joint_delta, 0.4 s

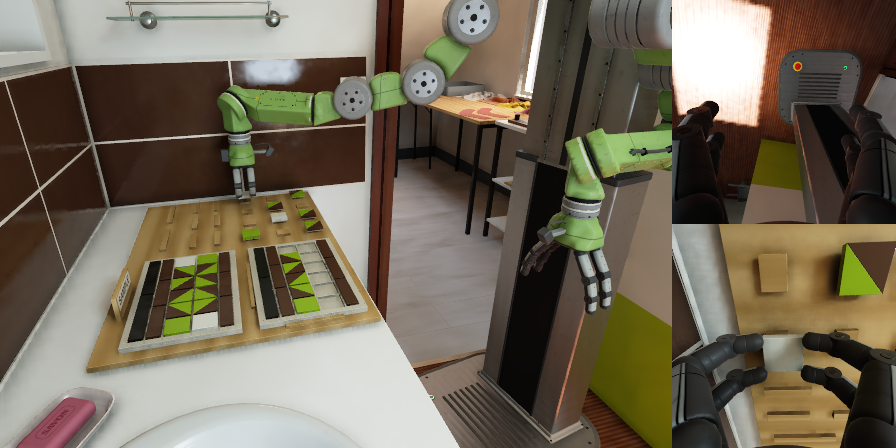R joints 30 35 30 29 142 115 32, 576 -488 39, 0 0 -100, 18 98 0, 34, tips 18 -26 130, 18 24 130, -18 24 130, -18 -25 130. L joints 2 -61 8 148 142 115 -131, 126 198 6, 0 0 -100, 0 -100 0, 126, tips 18 74 147, 18 -74 147, -18 -74 147, -18 74 147. Torso joints 731. Base. Camera 804 660 456, -37 -83 -41, -91 41 -2

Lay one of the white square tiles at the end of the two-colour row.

R420333676561452601523485t500504498i500494498m500494498r500507498 L499497506500498503500500 T498 B500500500
